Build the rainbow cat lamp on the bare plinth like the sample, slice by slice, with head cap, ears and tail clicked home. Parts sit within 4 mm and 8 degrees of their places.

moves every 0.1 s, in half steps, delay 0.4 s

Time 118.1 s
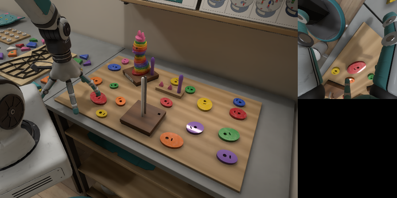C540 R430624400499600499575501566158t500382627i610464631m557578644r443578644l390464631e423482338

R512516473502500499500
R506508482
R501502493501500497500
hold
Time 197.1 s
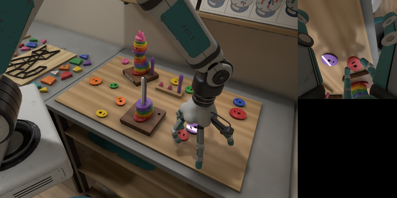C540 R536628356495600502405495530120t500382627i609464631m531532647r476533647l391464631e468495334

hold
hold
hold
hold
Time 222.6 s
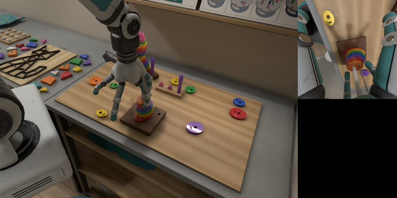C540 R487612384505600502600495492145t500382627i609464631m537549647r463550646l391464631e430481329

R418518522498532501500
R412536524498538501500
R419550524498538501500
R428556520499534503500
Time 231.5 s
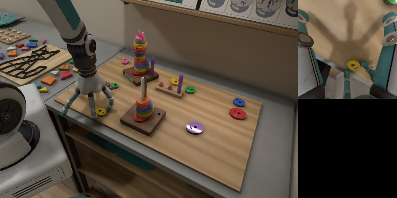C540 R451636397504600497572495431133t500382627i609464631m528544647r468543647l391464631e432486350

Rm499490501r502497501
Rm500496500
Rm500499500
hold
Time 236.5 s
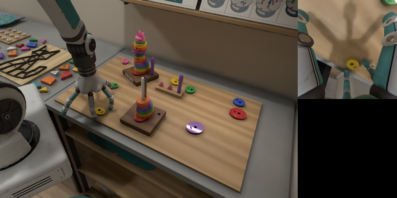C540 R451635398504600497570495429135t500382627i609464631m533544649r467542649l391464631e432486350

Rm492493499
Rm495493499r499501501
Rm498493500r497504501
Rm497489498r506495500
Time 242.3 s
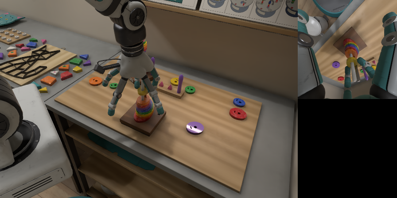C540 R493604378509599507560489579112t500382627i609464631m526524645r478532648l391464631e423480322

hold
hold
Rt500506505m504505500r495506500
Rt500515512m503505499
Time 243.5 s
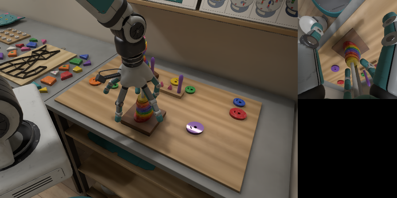C540 R493610378509599507560489579111t500405643i609464631m530534646r471541648l391464631e428480326

Rt500511500
Rt500509499
R499498498t500499497i503499498m499499501r501498500l497499498
R497484497t500500497m497496500r503495500
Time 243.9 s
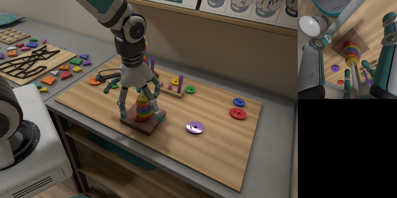C540 R493610378509599507560489579099t500428650i609464631m531541646r470541647l391464631e428480326

R496468502t500502497m494494500r505493499
R504460524500498500500t500508499m493492500r507491500
R510466554498492501500t500510500m493491500r504495500
R507480582497482503500t500511500m497496500r503496500
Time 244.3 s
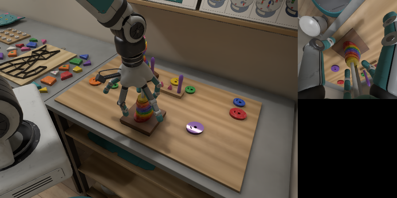C540 R493610378509599507560489579093t500436648i611464630m530541647r470541647l389464630e428480326

R498492598497472503500t500511500m497496500r503496500
R481506599497466503500t500511500
R466516593498462505500t500512500
R452524586498462505500
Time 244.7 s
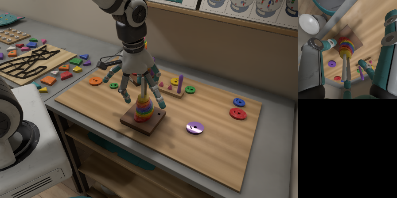C540 R494602386509599506556490582074t500444647i613463629m523532647r476533647l387463629e427480325

R444532578497462503500t500503499i500500501m498497499r502497499l500500501
R438542570497462503500t500501500m500499500r500501500
R435552562497462503500t500503500m501500500r500501500
R438558554497468503500t500504499m499499499r501499499
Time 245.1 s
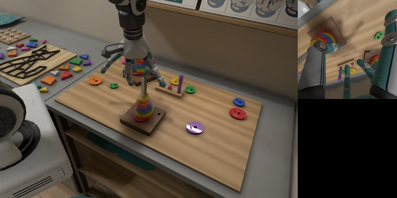C540 R489604408504600505533494594060t500458647i613463629m521530647r479529647l387463629e435482337

R442558548496474502500t500501500m500501500r499500500
R452554540498482501500
R460548534501490502500t500501501m501501501
R473540523
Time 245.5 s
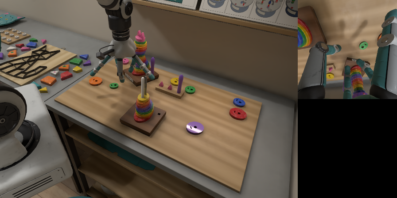C540 R475615423501600502506498600057t500462646i613463629m521528646r479529647l387463629e438487350

R482532514r500501500
R492516506
R497504499
hold
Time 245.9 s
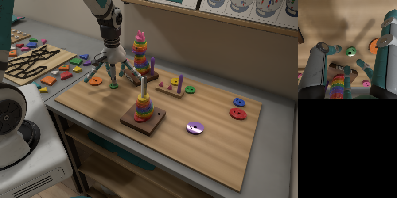C540 R465627432500600500494500600056t500463647i613463629m521529647r479529646l387463629e439492363

hold
R498512496500508500500t500502500m498498500r501499500
R498524496500514500500t500506500m496495500r503496500
R498524496500510500500t500509500m495493500r505493500
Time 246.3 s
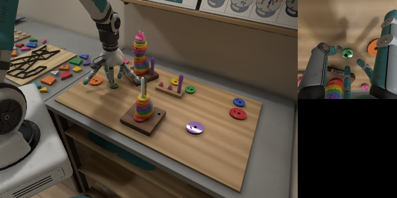C540 R464630434500600500494500600056t500464647i613463629m521529647r479529646l387463629e439495366

R498516496t500511500m494491500r506491500
R499510498t500511500m493490500r507490500
R499506498t500508500m493491500r507490500
Rt500506500m496495500r503496500
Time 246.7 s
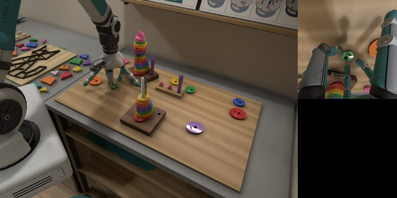C540 R464634433500600500501500600050t500468647i613463629m519527647r480528646l387463629e439496368

Rt500504498m497498498r501498498
Rt500508495i498501501m496495496r503496496l502501501
Rt500511494i495502504m493492495r506492495l505502504
Rt500511494i494502505m493491494r506492495l506502505
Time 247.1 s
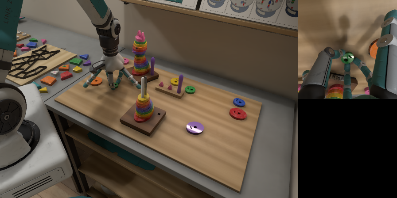C540 R464635434500600501501499600031t500477648i613463629m515519648r486519648l387463629e440497369

R502500495t500510495i494502505m493492495l506502505
R503484492499504498500i494502505l506502505
R506466489499510498500i494502505m494492496l506502505
R510446483500522500500i494502504l506502504
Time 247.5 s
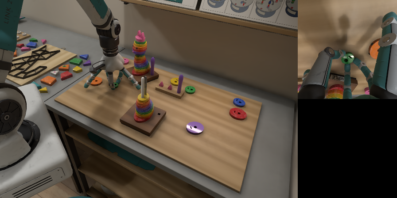C540 R463635434500600501501499600030t500479647i609465632m515519647r486520647l391465632e440497369

R516436476500534500500i494502504l506502504
R521430467500546500500i493502504l507502504
R525430461500554500500i493502504l507502504
R528430460500560500500i493502504l507502504
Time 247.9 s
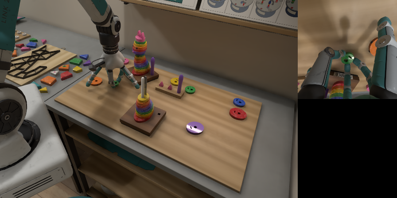C540 R465631432500600500507500600030t500479646i603467638m514519647r486520646l397467638e439495367

R526434459498562501500
R526438459498564501500i496501502l504501502
R526440459500564500500
R524440459499564498500
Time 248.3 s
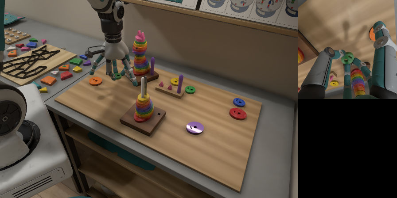C540 R470616425500600501542499591030t500479646i595469642m514519647r486520646l405469642e437489356

R523442458499566498500
R525444457500566500500
R525444457500566500500
R527444456498566501500
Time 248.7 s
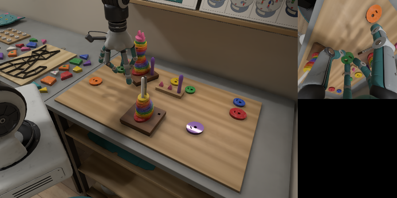C540 R475603417500600501579500561030t500479646i591470645m514519647r486520646l409470645e434484344

R529446455498566501500
R530446453500564500500
R530448448500562500500
R535452444500558500500
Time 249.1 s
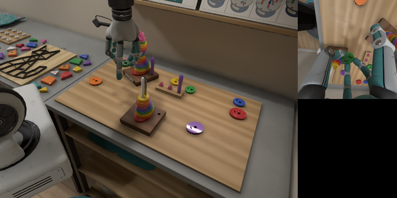C540 R481591408500600500599500515030t500479646i590470645m514519647r486520646l410470645e430481334

R538460442499554498500
R539474444497546499500
R536490448498536501500
R528508460500524500500
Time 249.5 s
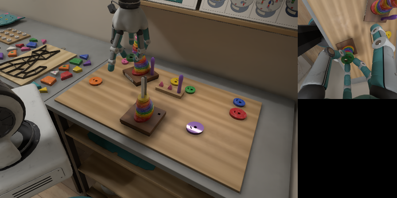C540 R487579398500600500595500468030t500479646i590470645m514519647r486520646l410470645e426480326

R519518472500516500500
R509514485
hold
R501498497499500498500
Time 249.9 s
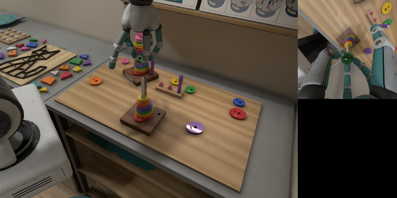C540 R495575386500600500580500440030t500479646i590470645m514519647r486520646l410470645e423480322

hold
hold
R498512501498498496500
R496524502498498494500
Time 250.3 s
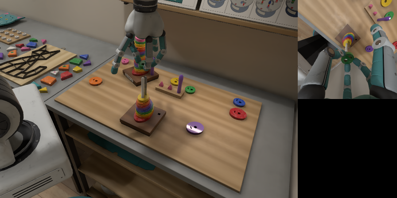C540 R497578384500600500576500436030t500479646i590470645m514519647r486520646l410470645e424480323

R496530502498500496500
R497528499
R499524498
R500518496
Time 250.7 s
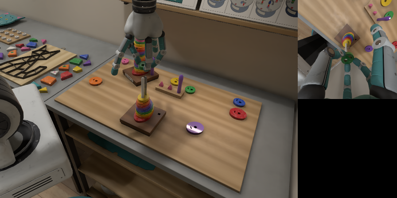C540 R497580384502600499577498436030t500479646i590470645m514519647r486520646l410470645e424480323

R501516497i499501500m495491496r506492496l501501500
R499514498
R499514498
R501518497
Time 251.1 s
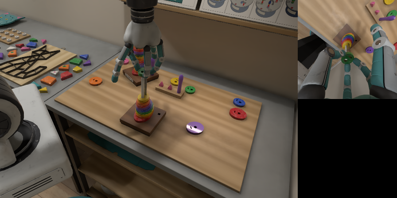C540 R497585385503600498577497436030t500479646i590470645m514519647r486520646l410470645e426480324

R499532498
R499546498
R499554498
R499554498
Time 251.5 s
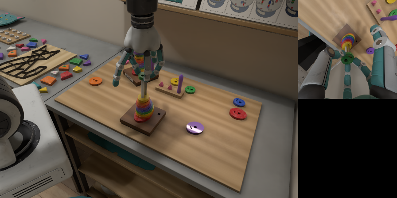C540 R497589384503600498577497436030t500479646i589471645m515519647r486520646l411471645e427480325

R499544498
R499534498
R499522498
R499514498
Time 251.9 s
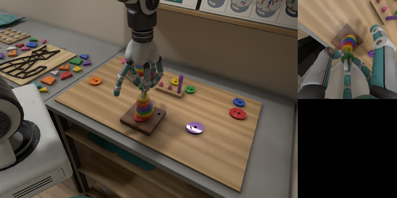C540 R497599384503600498577497436030t500479646i589471645m515519647r486520647l411471645e430481329

hold
R499502498
hold
hold
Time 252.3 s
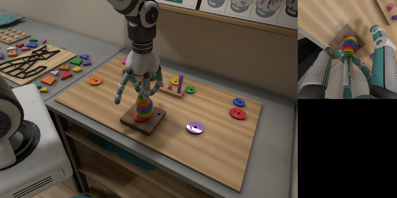C540 R497606384503600498577497436030t500479646i589471645m515519647r486520647l411471645e434482332

Rt500497499i505498497m502502500r498502500l495498497
Ri506498497l494498497
Rt500491503i506498497l494498497
Rt500491503i506498497m502502500r499502500l494498497
Rt500491503i506498496m502503500r498503500l494498496
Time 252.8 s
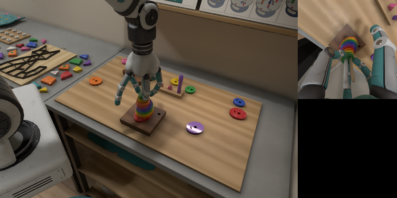C540 R497607384503600498577497436030t500479646i589471645m515519647r486520647l411471645e435482332

Rt500491502i506498496m502503500l494498496
Rt500491502i505498497m502503500r497503500l495498497
Rt500490502i506498496m502504501r497504501l494498496
Rt500490501r497504501
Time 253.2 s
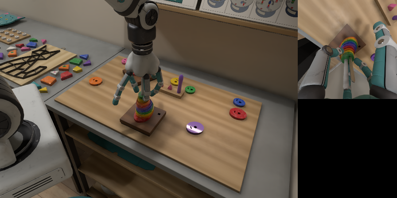C540 R497607385503600498577497436040t500470648i596469641m517521647r484523647l404469641e435482332

Rt500490501m502504500r497504501
Rt500490501i503499498r497504501l497499498
Rt500490501i503499498m502503500l497499497
R501494497t500490500i502499498m502504500r497504500
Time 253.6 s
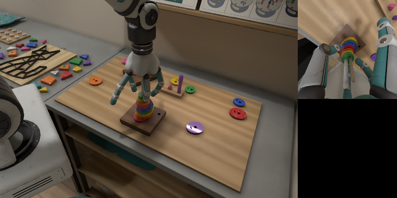C540 R497607385503600498577497436054t500459651i603467637m519525647r481526647l397467637e435482332

R508478499t500490500i502499498m503504501l498499498
R517462499t500490499m503504500r498503500l496499497
R543460504503496501500t500490499i502499498m503504500r497504500l496499496
R570468507505494502500t500490499i502499498m503504500r497504500l497499497
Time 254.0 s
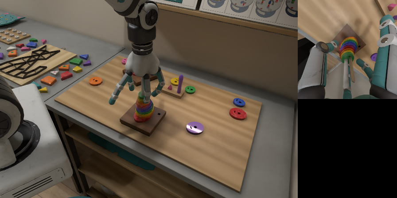C540 R497607384503600498577497436068t500447652i607465634m521528647r478530648l394466634e435482332

R597486513506494504500t500490498m503504500r497504500l498499498
R612504518506492504500t500490498i503499498m503504500r497504500
R612524524506490504500t500490498i502500498m503504500r497504500
R609538527507490501500t500490497i502500498m503504500r497504500
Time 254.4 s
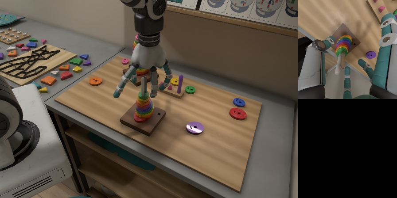C540 R503600385502600500578498437083t500435651i608465632m524533648r475534648l390465631e435482332

R606546529507492501500t500490497i502500498m503504500r497504500
R605546531507492501500t500490497i501500499m503504500r497504500
R605546531507494501500t500491497m503504500r497504500
R603546532504496500500t500491496m503504500r497504500
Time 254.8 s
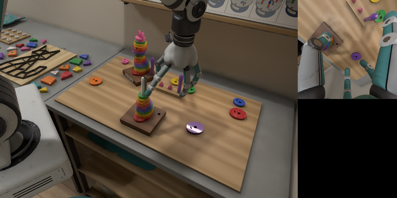C540 R527602390498600504582504442098t500422649i611464630m527538648r472539648l388464629e451487339

R598540530t500491496m503504500r497504500
R588532528502498499500t500491496m503504500r497504500
R575522522t500491495m503504499r497503499
R559514516t500491495m502504499r498503499
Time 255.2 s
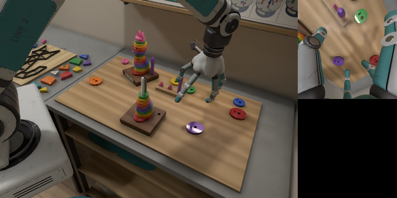C540 R550612397496600508584508447113t500411645i612464629m531542648r469543648l388464629e471500348

R534506507t500491495m502504499r498503499
Rt500492495m503504499r497504499
Rt500493496
Rt500495497m502502500
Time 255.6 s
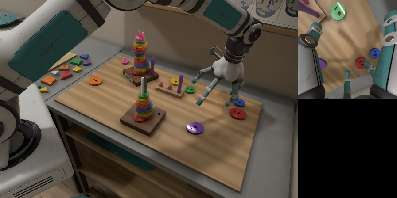C540 R568619403495599509585509448128t500400640i612464629m534546647r466547648l388464629e486517354

Rt500496498
Rt500496497
R506502499499494498500t500494495
R517506499499486498500t500494495
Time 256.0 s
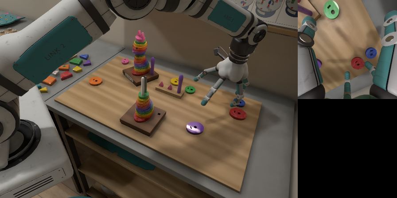C540 R571620404496600509585508448141t500390634i612464629m536550646r463551647l388464629e489521355

R524508494499472498500t500495495
R526508485497458497500t500499498
R526508478496446495500
R521510474495436493500
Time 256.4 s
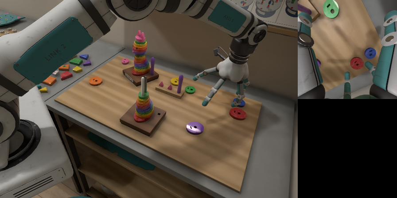C540 R572620404496600508587507451146t500384630i612464629m537551647r463551646l388464629e489522355

R521512472497430493500
R517518473499430492500
R513524479499432492500
R510528487499434492500
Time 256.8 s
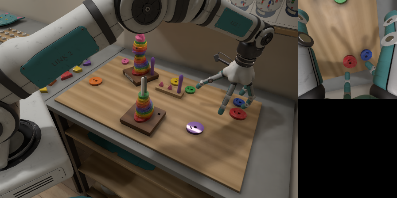C540 R578623401496600505598504483147t500381627i612464629m537551647r463551646l388464629e493528355

R508528494499442494500
R508528499500452496500
R508524503500464496500
R510516509500476496500
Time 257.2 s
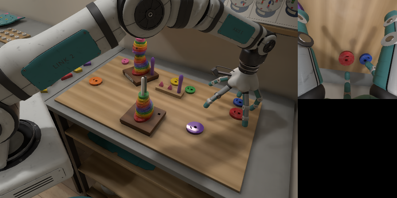C540 R582627396500600502594499534147t500382627i612464629m537551647r463551646l388464629e494530354

R507508510501486497500
R502504504
Rm501501500
hold
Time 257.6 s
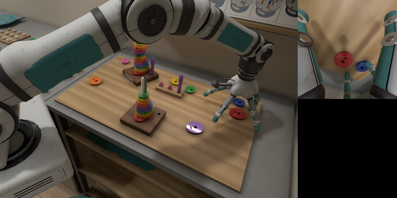C540 R584633396503600503577496563147t500382627i612464629m537551647r463551646l388464629e496533355

hold
hold
hold
R497496499
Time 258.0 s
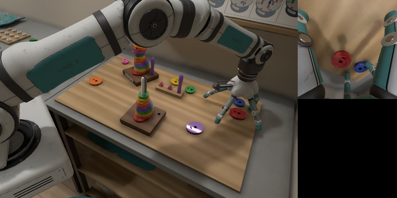C540 R585635398504600503575495566147t500382627i612464629m537551647r463551646l388464629e496535355

hold
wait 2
R496496502500498500500
R494494502500496500500
R499492509
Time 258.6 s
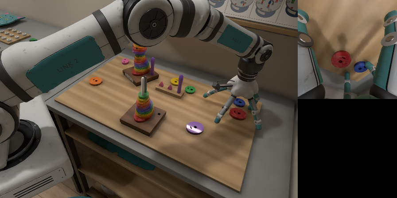C540 R585634398504600503575495566147t500382627i612464629m537551647r463551646l388464629e496535355

R507492517
R508498518
R508508514
R507510510
R502512506
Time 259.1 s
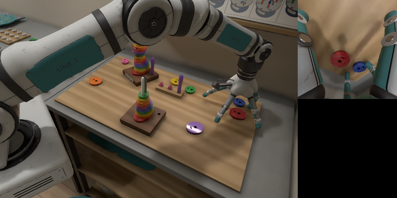C540 R585633399504600503574495568147t500382627i612464629m537551647r463551646l388464629e496535356

R501508502
R499504498
hold
hold
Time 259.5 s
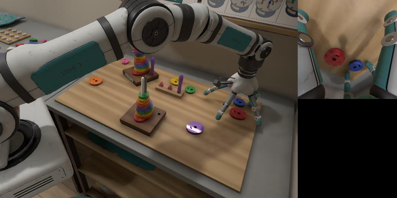C540 R587635403503600503574495568147t500382627i612464629m537551647r463551646l388464629e497540358

hold
Rm494491500r506492500
Rm493490500r507491500
Rm493490499r507491500
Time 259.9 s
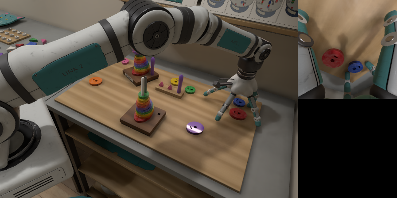C540 R587636403504600503574495568147t500382627i612464629m537552647r463551646l388464629e497541358

Rm492490499r506492500
R499500498m493491499r505493500
Rm494493500r505492500
Rm494495501r506492500
Rm493497501r507493499
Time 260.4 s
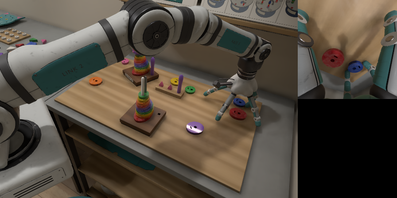C540 R587636403504600503574495568135t500382627i612464629m532544646r468544646l388464629e497541358

Rm491498501r509493499
Rm489499500r512494498
Rr514495497
Rm491499499
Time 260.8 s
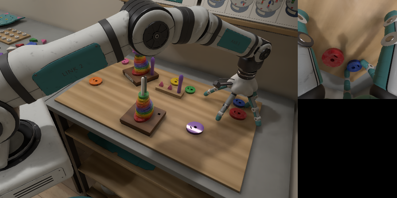C540 R587636403504600503573495568127t500382627i612464629m529536646r469540647l388464629e497541358

R497500497r514495497
R491488493
R482470488498502501500r513496498
R469446483500508500500
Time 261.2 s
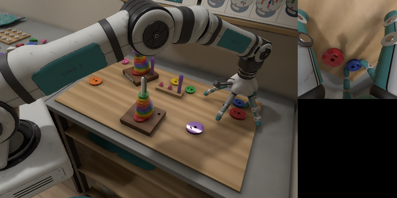C540 R587636403504600504574494567124t500382627i612464629m529536648r470536647l388464629e497541358

R457434481500514500500
R444424480500520500500
R433418481500524500500
R423418483502528499500
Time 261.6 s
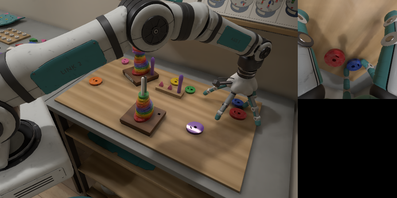C540 R585633402504600503574495567123t500382627i612464629m530537648r472533646l388464629e496537357

R418424485502530499500
R416428486500532500500
R414432487500534500500
R413436489500536500500
